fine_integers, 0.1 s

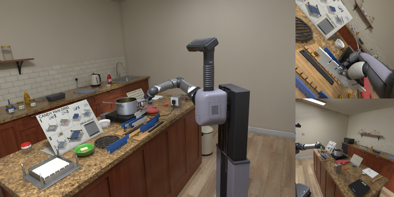R 468 -325 170, 11 -9 -99, 77 -62 14, 0, tips 12 35 104, 19 44 105, 5 45 105, -8 36 47. Base. Camera 513 1177 657, -7 -96 -26, -99 9 -8
46790,-32507,16989,27183,12968,1002,0,1156,3526,10414,1893,4391,10548,526,4541,10483,-824,3560,4656,0,0,0

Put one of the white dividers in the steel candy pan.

46696,-32522,17028,27178,12965,1003,0,1822,6618,8689,1590,2798,9773,388,3008,9586,-821,3517,4690,3,10,0
